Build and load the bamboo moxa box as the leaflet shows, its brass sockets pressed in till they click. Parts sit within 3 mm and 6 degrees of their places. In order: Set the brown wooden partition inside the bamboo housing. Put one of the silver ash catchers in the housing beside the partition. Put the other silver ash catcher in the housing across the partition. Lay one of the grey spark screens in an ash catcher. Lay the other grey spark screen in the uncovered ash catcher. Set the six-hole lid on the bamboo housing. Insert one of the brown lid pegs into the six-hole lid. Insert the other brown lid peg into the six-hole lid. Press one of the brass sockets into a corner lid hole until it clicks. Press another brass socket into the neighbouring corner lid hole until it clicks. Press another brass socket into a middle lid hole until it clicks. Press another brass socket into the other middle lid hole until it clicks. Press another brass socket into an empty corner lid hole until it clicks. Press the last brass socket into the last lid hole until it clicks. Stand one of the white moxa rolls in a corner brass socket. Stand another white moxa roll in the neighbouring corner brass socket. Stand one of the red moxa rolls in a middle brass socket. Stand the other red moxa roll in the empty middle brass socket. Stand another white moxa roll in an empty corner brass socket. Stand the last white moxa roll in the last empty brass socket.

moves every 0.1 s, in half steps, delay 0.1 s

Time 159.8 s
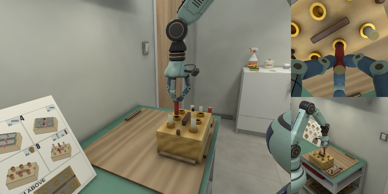C517 R528549398499600500400499497013t500486646i513507646m487507646e589427381

R500512500
R500516500
R502520499
R502526499
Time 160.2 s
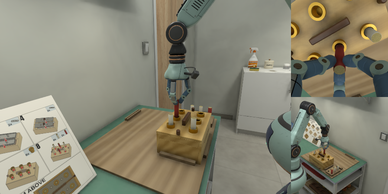C517 R528553398499600500400499497013t500486646i513507646m487507646e587428382

R500534500503500500500
R498538501
R498534501500500500500
R500520500
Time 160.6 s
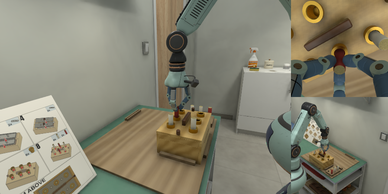C517 R528560398500600500400500497013t500486646i513507646m487507646e582431383

hold
R502502499
R500502500
Rt500505498i493496497m507497497
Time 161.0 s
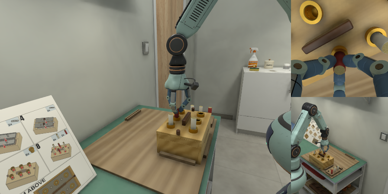C517 R528561398499600500400499497013t500486646i513507646m487507646e582431383

R500500500t500502499i498499499m503499499
Rt500499500i501501500m499501500
R500500500t500497500i503502500m497501500
Rt500495500i504502500m496502500
Rt500491500i508505500m492505500
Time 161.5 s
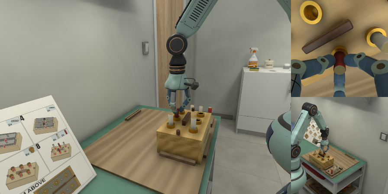C517 R528561398500600500400500497019t500483646i515509646m484509646e582431383

R500498500m494504500
R500488500t500495501
R500478500i502501501
R501468502
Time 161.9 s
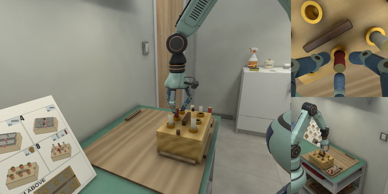C517 R528558398499600500400499497034t500475647i522513646m479512646e583430382

R504466505
R517474515
R535488529
R554500544
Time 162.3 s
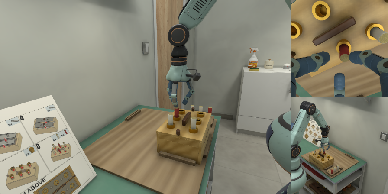C517 R532553402499600500400499497034t500475647i522513647m478512646e589427383

R566510555
R572514560
R574514562
R575514561
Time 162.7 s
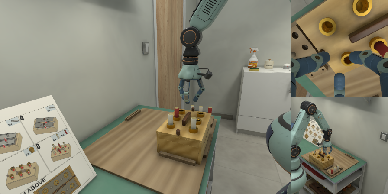C517 R548555415499600500400499497034t500475647i522513647m478512646e595425388

R576514562
R575516563
R574518562499500498500
R572528560
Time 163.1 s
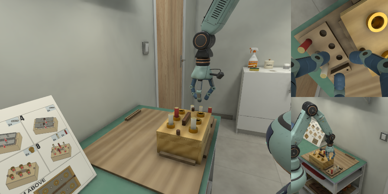C517 R565559428499600499400499497034t500475647i522513647m478512646e601425394

R567536557
R554548544
R539552531
R519542515
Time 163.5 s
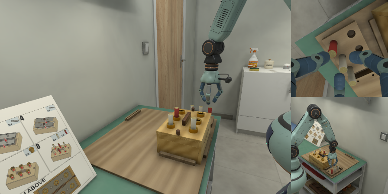C517 R577569438499600499400499497034t500475647i522513647m478512646e601430405

R506528505
R501514502
R500504500
hold
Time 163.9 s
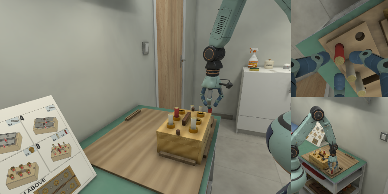C517 R578573439500600500400500497034t500475647i522513647m478512646e600432407

hold
R500520500t500506500i494497500m504498501
R500538500t500512500i489494500m509495501
R498528501t500512500m510494500
R500508500t500503499i496497498m504498498
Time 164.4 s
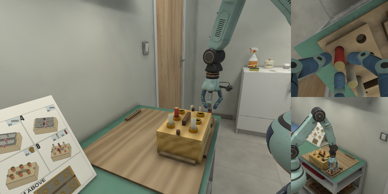C517 R578578439500600500400500497020t500483647i516509647m483510647e597435411

Rt500506497i492495496m508495496
Rt500509496i488493494m511494494
Rt500509496i489494495
hold
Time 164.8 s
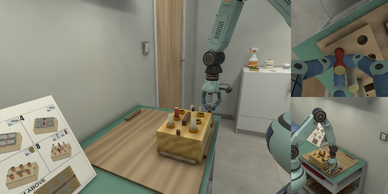C517 R578578439500600500400500497013t500486646i513507646m486508646e597435411

hold
R500498500m510494495
R500490500
R500476500
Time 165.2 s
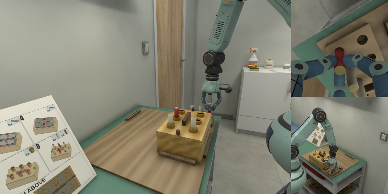C517 R578577439500600500400500497013t500487646i512507646m486508646e598435410

R499454498
R495434494
R487422477
R475422458
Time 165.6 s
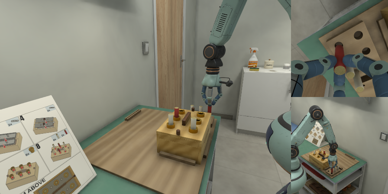C517 R577566438499600500400499497013t500487646i512507646m486508646e603427400

R463434440
R455450426
R451464421
R449472418
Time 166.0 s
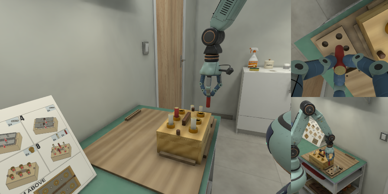C517 R569552423500600500400500497013t500487646i512507646m486508646e607420386

R448478417
R448482417
R446484415
R448486417
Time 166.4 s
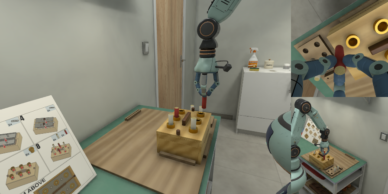C517 R557548405500600500400500497013t500487646i512507646m486508646e607419379

R454494424
R460506435
R472514458
R487518480
